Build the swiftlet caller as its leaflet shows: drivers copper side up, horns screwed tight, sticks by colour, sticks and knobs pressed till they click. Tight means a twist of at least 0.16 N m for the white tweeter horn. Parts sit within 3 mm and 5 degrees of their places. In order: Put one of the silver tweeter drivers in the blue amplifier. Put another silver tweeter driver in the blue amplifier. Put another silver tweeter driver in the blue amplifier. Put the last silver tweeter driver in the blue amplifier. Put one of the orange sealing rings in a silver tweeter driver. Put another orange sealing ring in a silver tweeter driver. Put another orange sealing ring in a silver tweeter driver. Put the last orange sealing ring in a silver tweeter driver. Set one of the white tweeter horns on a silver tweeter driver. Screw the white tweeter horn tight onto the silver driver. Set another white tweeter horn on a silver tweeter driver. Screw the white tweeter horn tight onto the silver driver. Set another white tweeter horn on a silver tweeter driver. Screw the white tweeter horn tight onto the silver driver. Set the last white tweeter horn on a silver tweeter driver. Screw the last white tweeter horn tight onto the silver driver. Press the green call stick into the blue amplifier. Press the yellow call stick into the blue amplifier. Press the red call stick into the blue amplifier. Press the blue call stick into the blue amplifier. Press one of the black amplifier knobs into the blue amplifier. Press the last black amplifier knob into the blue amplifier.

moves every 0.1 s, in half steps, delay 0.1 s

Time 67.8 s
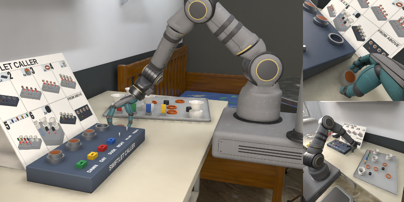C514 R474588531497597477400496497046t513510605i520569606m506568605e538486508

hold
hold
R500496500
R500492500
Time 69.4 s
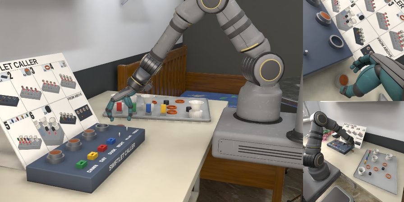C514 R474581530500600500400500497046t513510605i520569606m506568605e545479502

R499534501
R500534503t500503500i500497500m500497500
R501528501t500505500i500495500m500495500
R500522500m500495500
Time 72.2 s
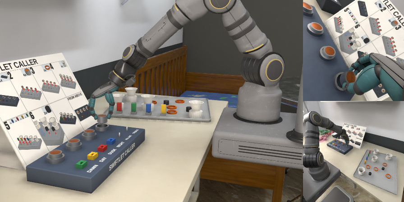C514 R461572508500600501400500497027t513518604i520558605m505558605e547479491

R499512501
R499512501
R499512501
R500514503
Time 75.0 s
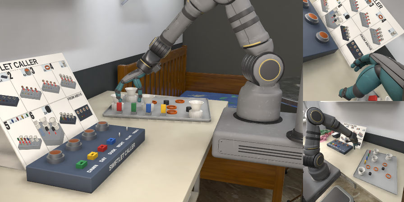C514 R483567546500600500400500502056t512505604i520573605m505573605e555472505

R578508643499506499500
R578508643
R580508642500506500500
R580508642501506499500
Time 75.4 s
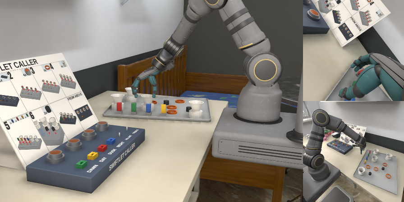C514 R496568569500600499400500505056t512505604i520573605m505573605e552475513

R580508642501506499500e476542574
R580508642501506499500e479548580
R580508642500506500500e485554587
R578508640501506501500e498560595
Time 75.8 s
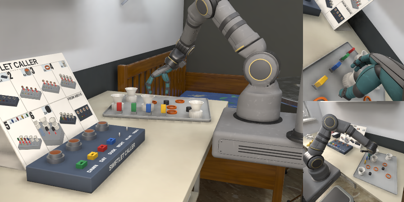C514 R510570593501600500400501508056t512505604i520573605m505573605e548482526

R578508640501506501500
R578512640501506501500
R578518640500506500500
R574532633500506500500
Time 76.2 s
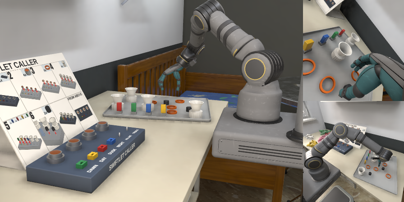C514 R523571616500600499401500511056t512505604i520573605m505573605e549492542

R568544620
R549556588503504500500
R532558555
R513542526
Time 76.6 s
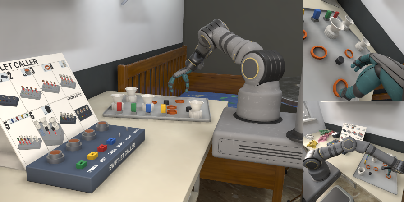C514 R535579635500600499401501513056t512505604i520573605m505573605e558509558

R505522512
hold
hold
hold
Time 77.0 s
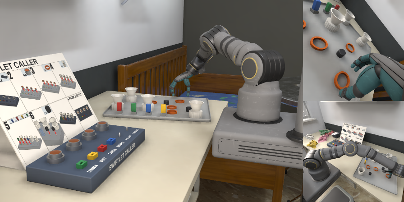C514 R536583637500600500401500514056t512505604i520573605m505573605e561514561

hold
R499510499
R497522497
R497532497
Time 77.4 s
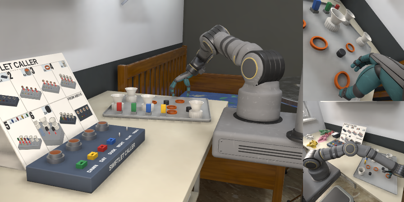C514 R536584637500600500401500514056t512505604i520573605m505573605e561514561

R499534499t500504500i500497500m500497500
R499528501t500506500i500495500m500495500
R500522500i500495500
R500514500t500505500i500495500m500495500e494516503
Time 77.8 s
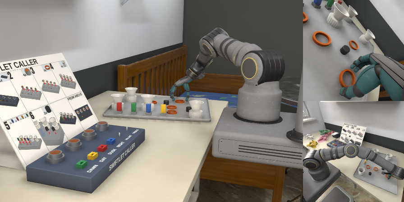C514 R536589637500600500401500514049t512509604i520570605m505570605e561516562

R499506499t500504500i500495500m500495500e494508500
Rt500504500i500495500m500495500
Rt500504500i500495500m500495500
Rt501500500i500500501m500495500
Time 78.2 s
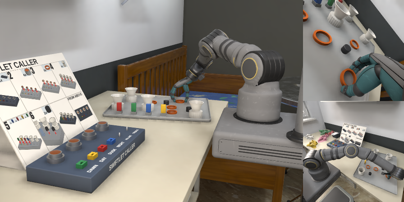C514 R535590637500600500401500514041t512512605i520565605m505565605e560518562

R500498500i500501500m500495500
R497476494t501504500i500498500m500499500
R494450484t500510499i500496499m500499499
R478424455500498500500
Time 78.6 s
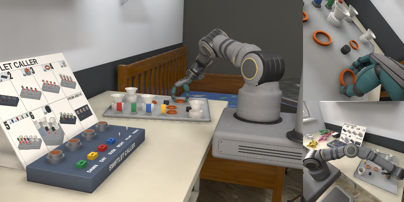C514 R535589636500600500401500514039t513511605i520564605m505563606e560517562

R462416421500496500500t499507499i500497499
R446428389500494500500t500507499m500497499e445390412
R437446367497494500500t501508499i499496499m500496499
R432466359497492500500t501509499i499495500
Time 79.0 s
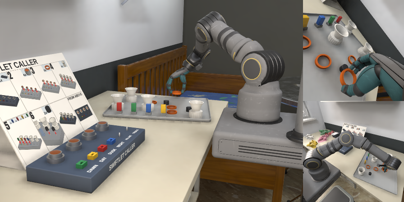C514 R529576624500600501401500512038t512513604i520564605m505564605e554502553

R430478355497492500500t501510499m500495499
R429486353499492499500
R430488352499492499500t501511498i499493499m500494499e497434399
R430488352499492499500
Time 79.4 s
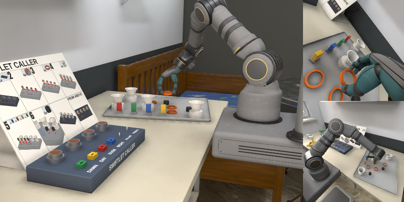C514 R517572600500600501400500508038t512513604i520564606m505563605e549487536

R430490355499492499500
R430490355497490500500
R430490355497490500500
R430490355497492500500
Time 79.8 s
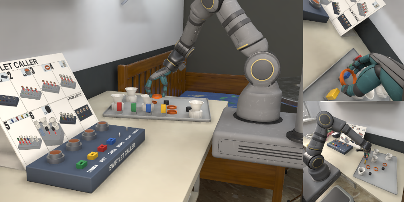C514 R505570576500600500400500503037t512513604i520563605m505563605e551478520

R430490355500492500500
R430490355500492500500
R432488356500492500500e526482451
R432488356500492500500e517488454
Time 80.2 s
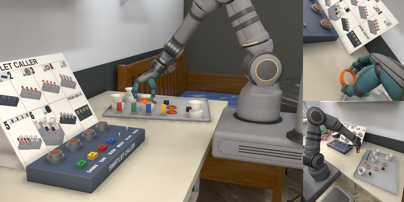C514 R493569551500600500400500499037t512513604i520563605m505563605e557472510

R432490356499492499500
R432490356499492501500
R430488357499492501500
R430488357499492501500
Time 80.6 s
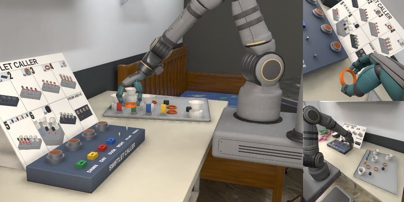C514 R481567527500600500400500494037t512513604i520563605m505563605e559470503

R432488356500492500500
R432490356500492500500t500510499i500494499m500495499e478520436
R430488355500492500500t500511499
R430488355499492501500t500510499
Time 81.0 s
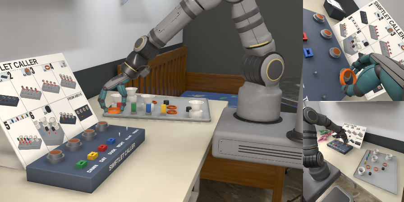C514 R469565504500600500401500490037t512513604i520563605m505563605e557472495

R430488357499492501500t500508499i499496499m500496499
R430488357499492501500t501510499i499495499
R430490357t501511499m500495499
R432494356499494501500t501512498i499494499e469570417
